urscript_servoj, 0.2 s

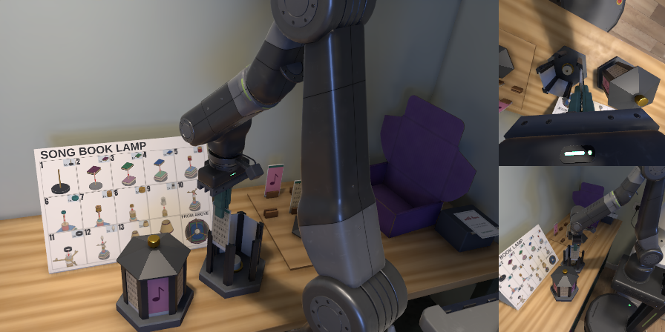R joints -23 27 105 0 48 -7, 438 90 1026, 0 0 -100, -49 87 0, 2. Torso joints 540. Base. Camera -328 352 1633, 79 -33 -52, -34 -94 8
servoj([-0.3990, 0.4641, 1.8352, 0.0038, 0.8442, -0.1159])
rq_move(250)
set_torso([0.540])
set_base([0.000, 0.000, 0.0000])

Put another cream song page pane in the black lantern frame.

servoj([-0.3980, 0.5227, 1.8575, 0.0052, 0.7636, -0.1175])
rq_move(245)
